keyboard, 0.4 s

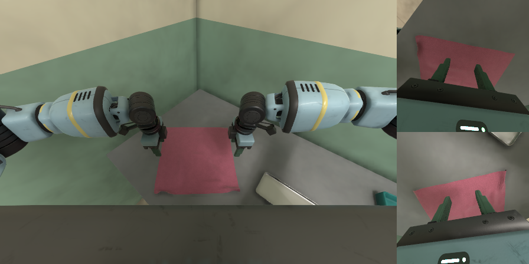R 152 460 287, 0 100 1, 1 1 -100, 57. L -157 459 287, 0 100 2, 1 -2 100, 57. Base. Head 0 52. Camera 572, 0 78 62, 100 0 0

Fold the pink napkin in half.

R> w26 k1 z3 L> w26 k1
